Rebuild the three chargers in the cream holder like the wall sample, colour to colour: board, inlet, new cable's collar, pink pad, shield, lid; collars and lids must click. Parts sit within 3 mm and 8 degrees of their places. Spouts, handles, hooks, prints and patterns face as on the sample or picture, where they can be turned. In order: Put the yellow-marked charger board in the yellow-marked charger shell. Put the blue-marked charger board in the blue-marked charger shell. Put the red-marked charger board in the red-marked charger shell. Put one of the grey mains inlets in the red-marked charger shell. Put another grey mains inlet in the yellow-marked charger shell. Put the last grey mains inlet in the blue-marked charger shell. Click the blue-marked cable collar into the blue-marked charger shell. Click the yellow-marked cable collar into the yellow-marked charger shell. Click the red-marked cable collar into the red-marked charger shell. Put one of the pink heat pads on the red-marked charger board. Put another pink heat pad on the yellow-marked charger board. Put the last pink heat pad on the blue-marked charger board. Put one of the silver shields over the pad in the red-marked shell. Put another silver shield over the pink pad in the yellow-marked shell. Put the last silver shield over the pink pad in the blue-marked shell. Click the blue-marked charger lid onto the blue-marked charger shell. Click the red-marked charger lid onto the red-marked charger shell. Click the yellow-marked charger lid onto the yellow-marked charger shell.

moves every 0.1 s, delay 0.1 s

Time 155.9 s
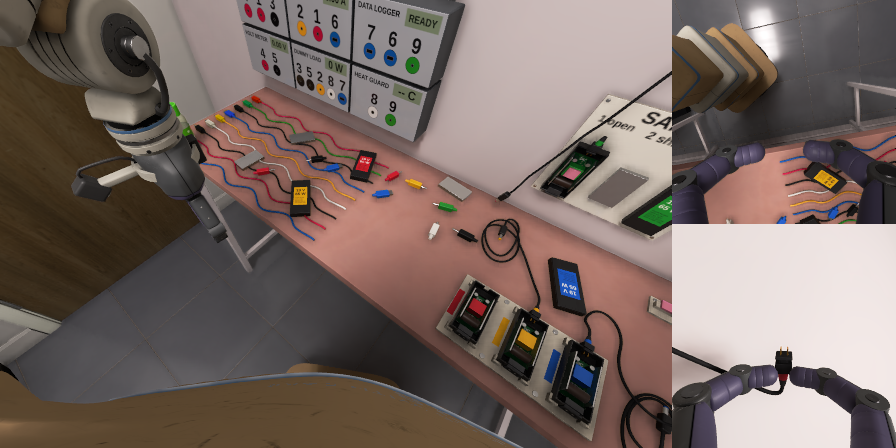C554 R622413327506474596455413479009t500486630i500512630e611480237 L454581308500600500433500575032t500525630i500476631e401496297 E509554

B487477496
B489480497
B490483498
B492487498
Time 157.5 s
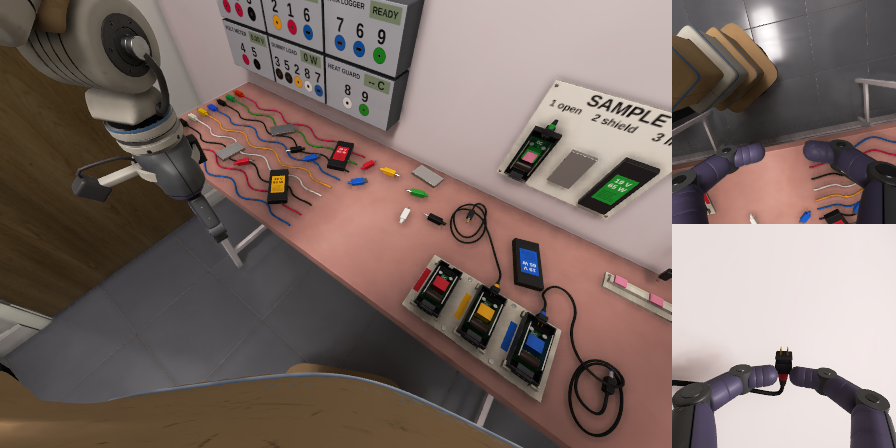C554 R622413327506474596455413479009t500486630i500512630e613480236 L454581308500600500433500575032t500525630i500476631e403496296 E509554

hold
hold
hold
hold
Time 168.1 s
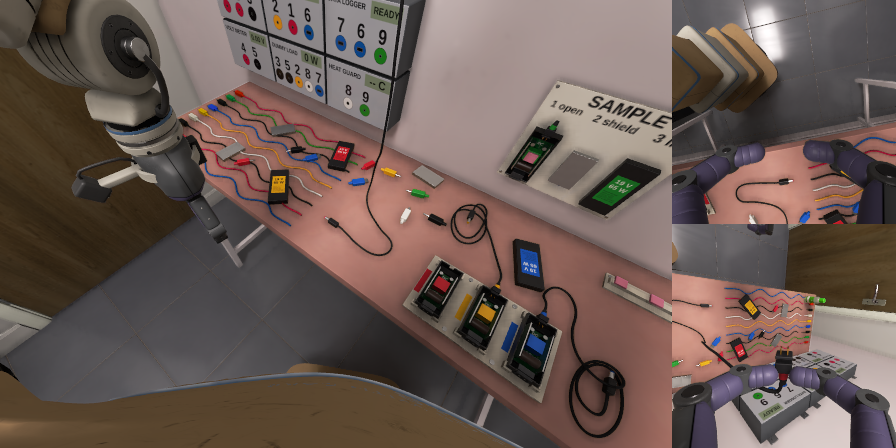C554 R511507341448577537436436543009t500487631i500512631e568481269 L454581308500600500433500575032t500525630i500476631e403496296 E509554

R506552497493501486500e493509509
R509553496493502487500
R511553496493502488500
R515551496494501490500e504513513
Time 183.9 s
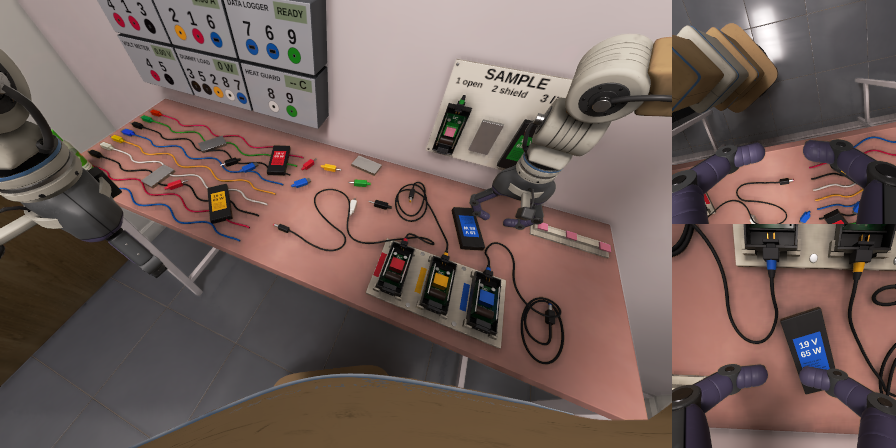C554 R588616336503600503409502541026t500478630i500521631e616522296 L436581293500600500417500555032t500525630i500476631e389496268 E494554

R552500506499501501500
R552502507499501501500
R546509506
R536515504e500516503
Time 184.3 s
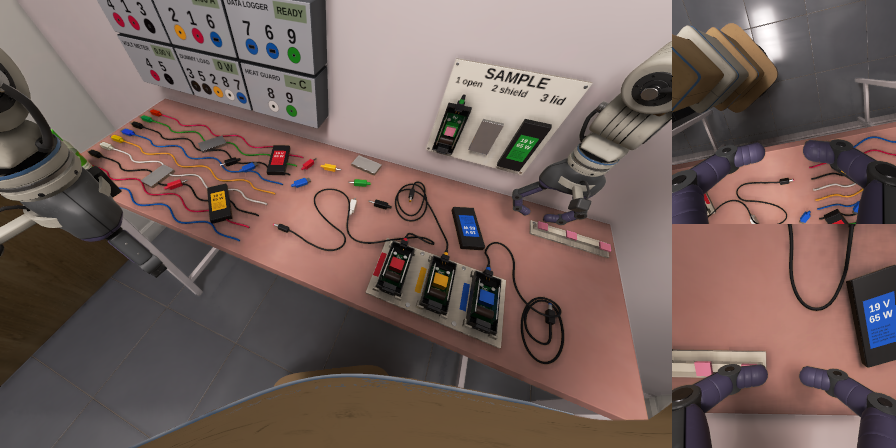C554 R611617340500600500409500542026t500478630i500521631e622525291 L436581293500600500417500555032t500525630i500476631e389496268 E494554

R521515502e499516504
R508512500e498513504
R501506499e498506503
R499501499500500500500e498504503
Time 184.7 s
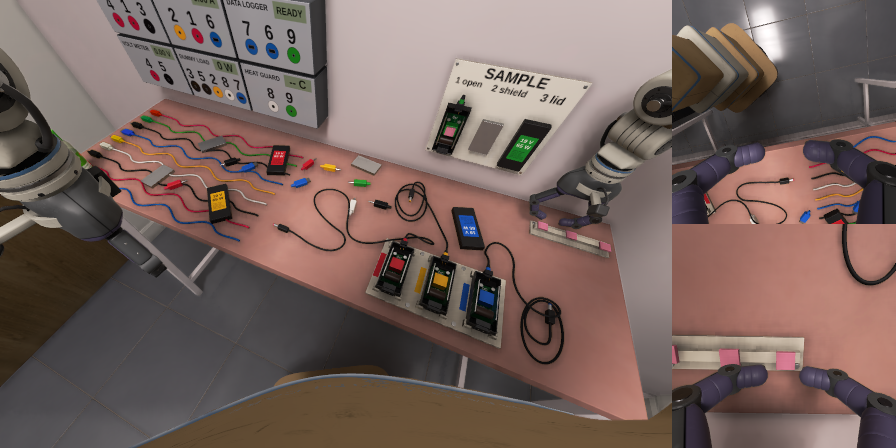C554 R621624341500600500409500541026t500478630i500521631e623531291 L436581293500600500417500555032t500525630i500476631e389496268 E494554

hold
hold
hold
hold
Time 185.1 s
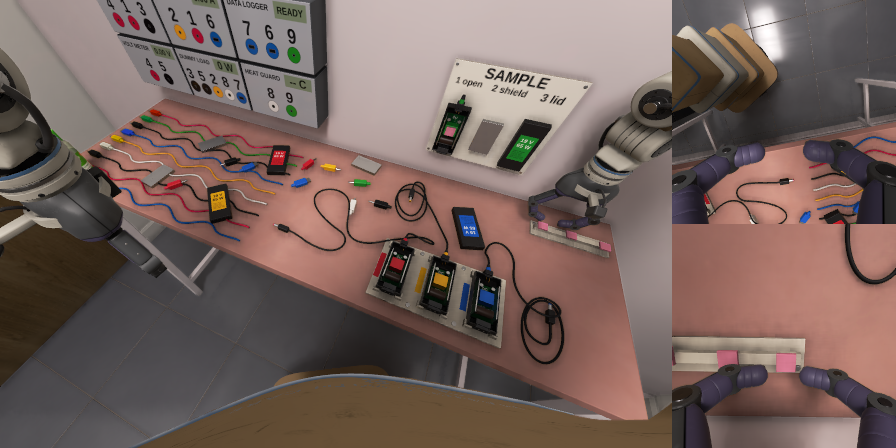C554 R621624341500600500409500541026t500478630i500521631e623532292 L436581293500600500416500555032t500525630i500476631e389496268 E494554

R498498498
R498497498
R498497499
hold
hold
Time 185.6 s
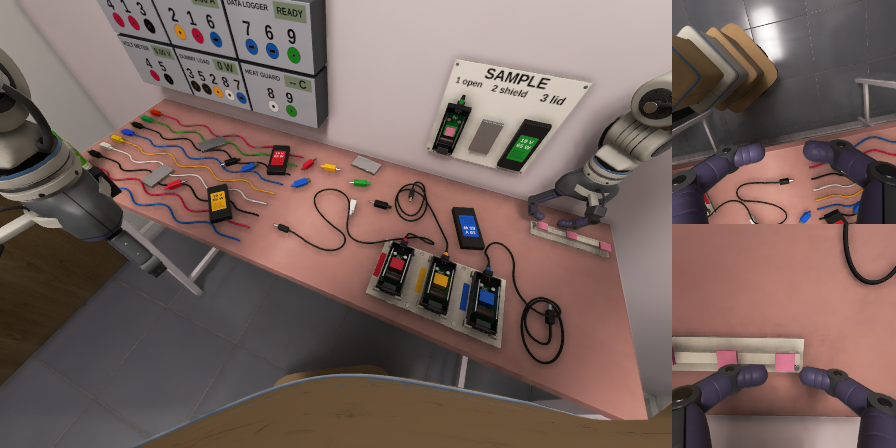C554 R621624341500600500409500541026t500478630i500521631e623532292 L436581293500600500417500555032t500525630i500476631e389496268 E494554

hold
R499503499500499500500
R499507500
R499508500
R499507500
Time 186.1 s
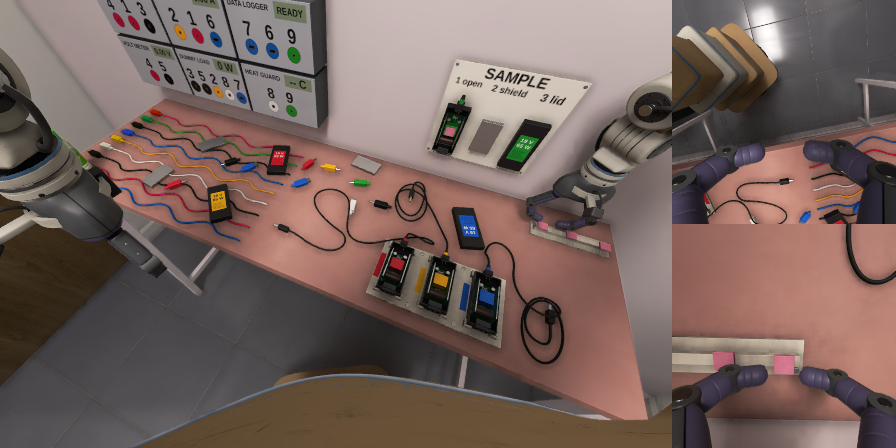C554 R621626342500600500409500540026t500478630i500521631e622533292 L436581293500600500417500555032t500525630i500476631e389496268 E494554

R499506499
R499504499
hold
R499499498
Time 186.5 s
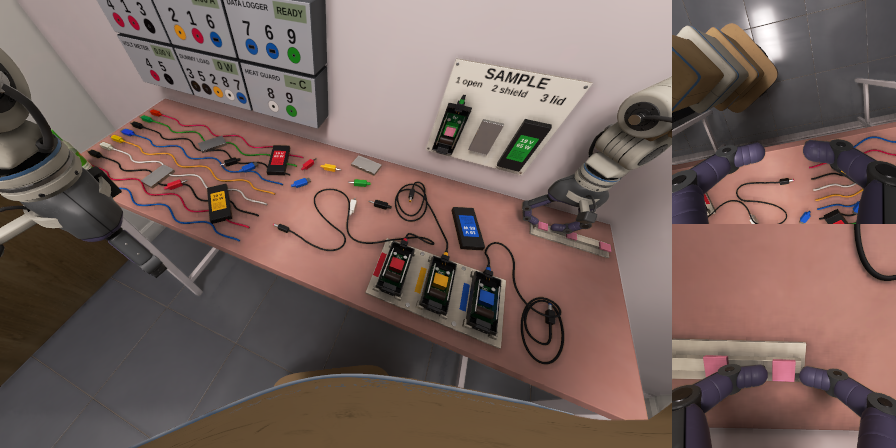C554 R621629342500600500409500541026t500478630i500521631e621535293 L436581293500600500417500555032t500525630i500476631e389496268 E494554

Rt500506500i500494499
hold
Ri500499499
Rt500503500i500500499
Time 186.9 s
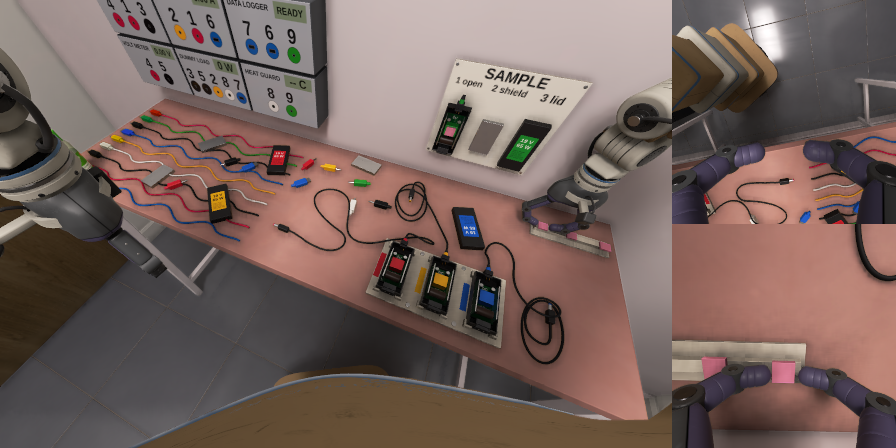C554 R621630342499600500409500541021t500482630i500520631e622535293 L436581293500600500417500555032t500525630i500476631e389496268 E494554

hold
Rt500502500
Rt500498500i500497499
Rt500500499i500494498
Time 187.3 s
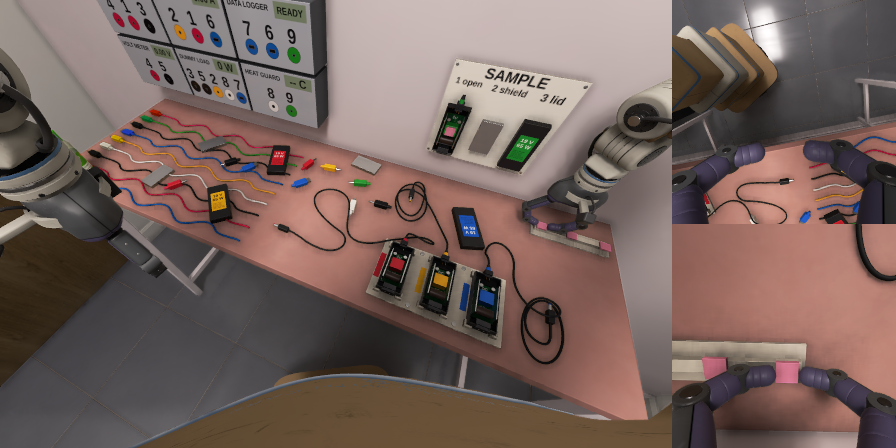C554 R621630342500600500409500541019t500485630i500520631e622535293 L436581293500600500417500555032t500525630i500476631e389496268 E494554

hold
Ri500493498
Rt500501499
hold
Ri500494497
Rt500501500
hold
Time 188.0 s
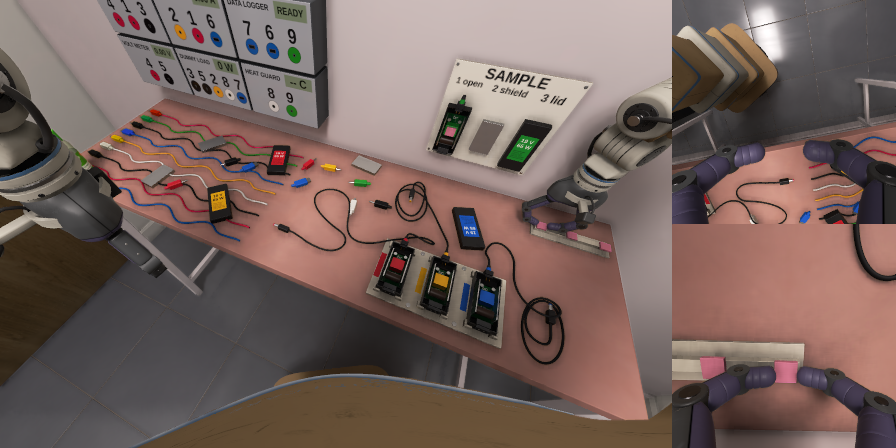C554 R621630342499600500409500540017t500485628i500519631e622535293 L436581293500600500417500555032t500525630i500476631e389496268 E494554

hold
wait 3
R501493498
R499486498500499499500
R491475496500496500500t500502499i500496499
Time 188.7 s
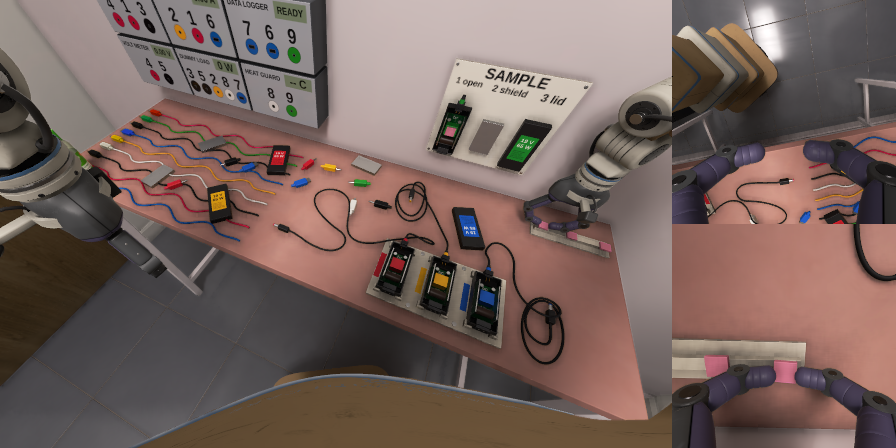C554 R621628342500600500409500540015t500485629i500516630e622534293 L436581293500600500417500555032t500525630i500476631e389496268 E494554

R481469494500493500500
R467472490500488500500t500503498i500497500
R455481486500483500500t500504498
R450490484500477500500
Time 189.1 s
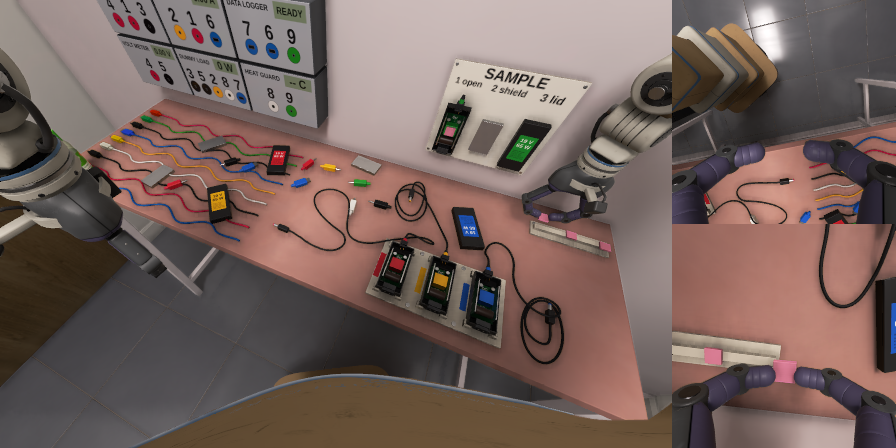C554 R611617339500600500404500527015t500485629i500516630e624529290 L436581293500600500417500555032t500525630i500476631e389496268 E494554

R448495484499473500500
R448498484499470501500
R449499484499470501500i500495498
R449499484499470501500e478493518
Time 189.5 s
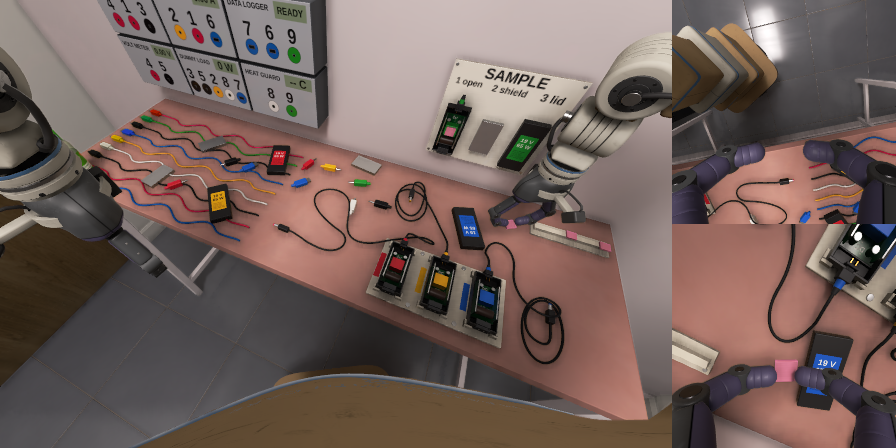C554 R590616333500600500401501487014t500486629i500517631e621527293 L436581293500600500416500555032t500525630i500476631e389496268 E494554

R448498484500470501500
R449498485500470501500
R450499485499471500500
R449499484499470500500
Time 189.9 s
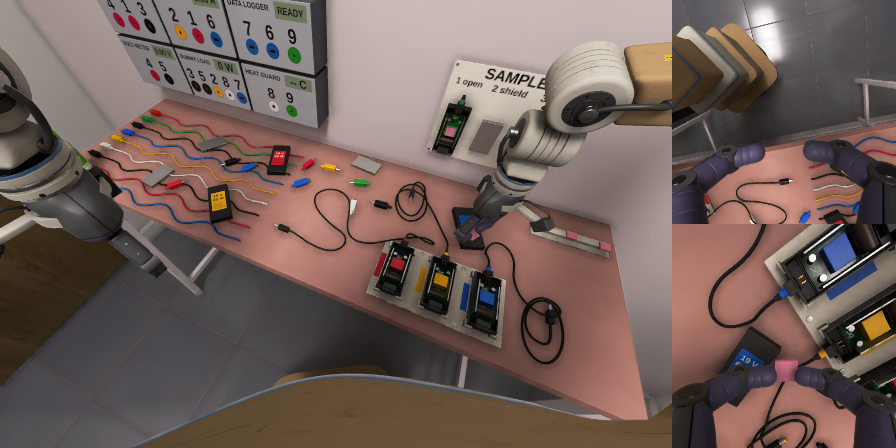C554 R568616326500600500417501445014t500486629i500517631e611524300 L436581293500600500416500555032t500525630i500476631e390496268 E494554

R449499484500471501500
R449500484500473501500
R450502485500477501500e456499515
R457509487500483500500e459504513
